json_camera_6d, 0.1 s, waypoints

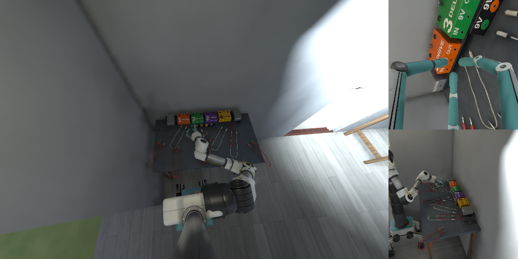R -27 -9 1152, -28 -41 87, -12 91 39, 22, tips 0 -17 200, 15 9 200, -15 9 200. Base. Camera 1188, 0 -47 -88
{"arm": {"position": [-0.027, -0.009, 1.152], "rotation": [0.954, -0.005, 0.300, -0.119, 0.911, 0.395], "gripper": 0.022, "thumb": [0.000, -0.017, 0.200], "index": [0.015, 0.009, 0.200], "middle": [-0.015, 0.009, 0.200]}, "base": [0.000, 0.000, 0.000]}

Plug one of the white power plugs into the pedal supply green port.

{"arm": {"position": [0.021, 0.005, 1.160], "rotation": [0.982, -0.116, 0.149, 0.031, 0.876, 0.482], "gripper": 0.022, "thumb": [0.000, -0.017, 0.200], "index": [0.015, 0.009, 0.200], "middle": [-0.015, 0.009, 0.200]}, "base": [0.000, -0.001, 0.000]}
